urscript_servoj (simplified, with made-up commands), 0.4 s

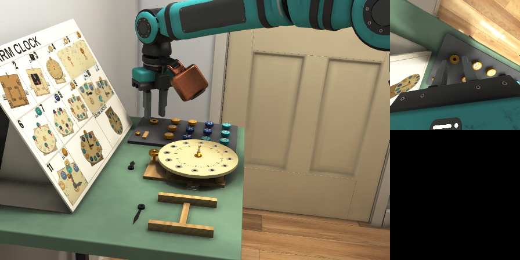R joints 39 26 80 0 74 -164, 720 -529 38, 0 0 -100, -81 -58 0, 31. Camera 602 520 439, 1 -92 -39, -100 -3 6
servoj([0.6755, 0.4542, 1.3954, -0.0017, 1.2863, -2.8650])
rq_move(182)

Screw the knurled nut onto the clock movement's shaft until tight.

servoj([0.6747, 0.4593, 1.4061, -0.0021, 1.2695, -2.8623])
